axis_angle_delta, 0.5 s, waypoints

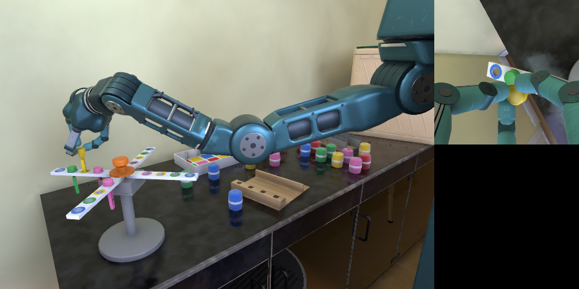R 444 642 268, 54 33 -78, -66 -40 -63, 12, tips 0 -6 146, 15 9 151, -16 9 151. Base. Camera -291 598 475, 87 -39 -32, -42 -91 -4

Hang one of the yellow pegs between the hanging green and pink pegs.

position: 0.0 0.0 -4.4; rotation: -0.99 0.08 0.15 0.1; gripper: 0.0; thumb: 0.0 0.0 0.0; index: -1.6 -0.9 -0.9; middle: 1.6 -0.9 -0.9
base: 0.0 0.0 0.0
